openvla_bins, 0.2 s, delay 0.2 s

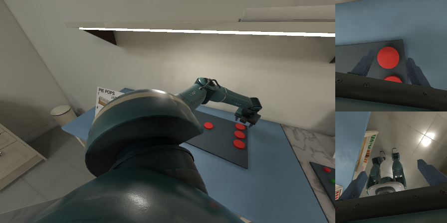R 321 215 -4, 0 78 63, 25 61 -75, 110. L 484 69 714, 34 48 81, 68 47 -56, 70. Base. Head 75 39. Camera 569, 0 -78 -62

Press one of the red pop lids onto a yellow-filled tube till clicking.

128 128 128 128 128 128 255 127 140 139 128 128 128 162 128 128 128 128 128
